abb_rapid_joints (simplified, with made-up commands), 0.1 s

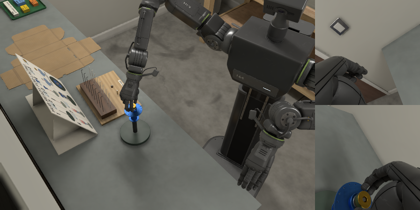R joints -12 121 -9 119 92 -22 23, 462 -364 197, -1 -1 -100, 97 25 -1, 29, tips 13 19 104, 20 60 105, 6 61 105, -8 35 52, -18 33 48. L joints 129 43 -114 107 85 -68 64, 547 160 346, 0 0 -100, -100 0 0, 81, tips 13 10 103, 18 -89 104, 3 -90 105, -11 -90 102, -24 -88 86. Torso joints 784. Base. Camera 1061 201 1155, -52 -39 -76, -60 80 0
T_ROB_R: MoveAbsJ [-12.4,120.7,-9.2,118.9,92.4,-21.7,22.6], v10, fine, tool0;
T_ROB_R: g_MoveTo 29.0;
T_ROB_R: Set_thumb [13.0,18.9,104.2];
T_ROB_R: Set_index [20.0,60.3,105.2];
T_ROB_R: Set_middle [5.7,60.7,105.1];
T_ROB_R: Set_ring [-8.2,35.0,52.3];
T_ROB_R: Set_little [-18.3,33.0,48.3];
T_ROB_L: MoveAbsJ [128.8,43.3,-113.6,106.7,84.7,-68.3,64.1], v10, fine, tool0;
T_ROB_L: g_MoveTo 80.6;
T_ROB_L: Set_thumb [12.6,10.3,103.3];
T_ROB_L: Set_index [17.7,-89.0,104.3];
T_ROB_L: Set_middle [3.3,-89.5,105.2];
T_ROB_L: Set_ring [-10.5,-90.1,102.1];
T_ROB_L: Set_little [-23.7,-87.9,85.7];
Set_torso [783.7];
Set_base [0.0,0.0,0.0];

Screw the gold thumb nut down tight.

T_ROB_R: MoveAbsJ [-16.4,102.8,5.7,109.8,113.2,-40.8,-25.4], v800, fine, tool0;
T_ROB_R: g_MoveTo 28.8;
T_ROB_R: Set_thumb [13.3,19.2,104.2];
T_ROB_R: Set_middle [5.7,60.6,105.0];
T_ROB_R: Set_ring [-8.2,35.0,53.5];
T_ROB_R: Set_little [-17.3,32.9,49.3];
T_ROB_L: MoveAbsJ [128.8,43.3,-113.6,106.7,84.6,-68.3,64.2], v10, fine, tool0;
